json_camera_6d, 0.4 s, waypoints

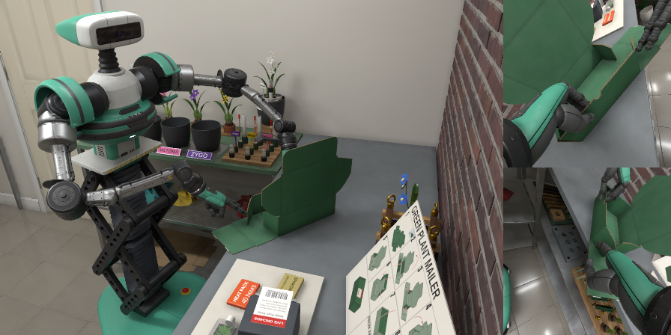R -125 173 1375, -6 90 42, 96 -6 26, 55, tips 33 78 95, 27 143 97, 7 154 101, -9 33 67, -21 33 63. L 138 72 1489, 4 91 42, -22 -40 89, 0, tips 16 -40 123, 21 -54 126, 4 -49 124, -12 -45 121, -28 -49 109. Base. Camera 1650, -4 -89 -45
{"right": {"position": [-0.125, 0.173, 1.375], "rotation": [-0.261, -0.424, 0.867, 0.964, -0.061, 0.260], "gripper": 0.055, "thumb": [0.033, 0.078, 0.095], "index": [0.027, 0.143, 0.097], "middle": [0.007, 0.154, 0.101], "ring": [-0.009, 0.033, 0.067], "little": [-0.021, 0.033, 0.063]}, "left": {"position": [0.138, 0.072, 1.489], "rotation": [-0.974, 0.131, -0.183, -0.220, -0.398, 0.890], "gripper": 0.000, "thumb": [0.016, -0.040, 0.123], "index": [0.021, -0.054, 0.126], "middle": [0.004, -0.049, 0.124], "ring": [-0.012, -0.045, 0.121], "little": [-0.028, -0.049, 0.109]}, "base": [0.000, 0.000, 0.000]}

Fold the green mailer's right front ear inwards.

{"right": {"position": [-0.071, 0.181, 1.346], "rotation": [-0.530, -0.351, 0.772, 0.845, -0.145, 0.514], "gripper": 0.058, "thumb": [0.033, 0.078, 0.095], "index": [0.027, 0.143, 0.097], "middle": [-0.002, 0.160, 0.092], "ring": [-0.010, 0.033, 0.067], "little": [-0.020, 0.034, 0.062]}, "left": {"position": [0.139, 0.076, 1.493], "rotation": [-0.976, 0.127, -0.179, -0.216, -0.405, 0.889], "gripper": 0.000, "thumb": [0.012, -0.076, 0.102], "index": [0.018, -0.025, 0.109], "middle": [0.005, -0.042, 0.120], "ring": [-0.012, -0.044, 0.121], "little": [-0.028, -0.049, 0.109]}, "base": [0.000, 0.000, 0.000]}
